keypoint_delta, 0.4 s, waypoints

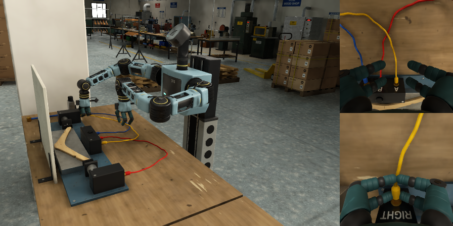R -538 654 1673, -3 100 -2, 50 0 -87, 0, tips 19 -6 108, 19 7 107, -19 11 107, -19 -13 107. L -222 552 1332, -1 100 0, 49 0 -87, 37, tips 19 27 111, 19 -26 111, -19 -26 111, -19 26 111. Base. Camera 1466, 1 34 94, 100 -4 0

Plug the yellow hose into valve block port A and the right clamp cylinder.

R490502495499499504504499496t500516483i500478475m500477475r500524475 L493503498499499504503500496t500501500i500500500m500500500r500500500 B500500500
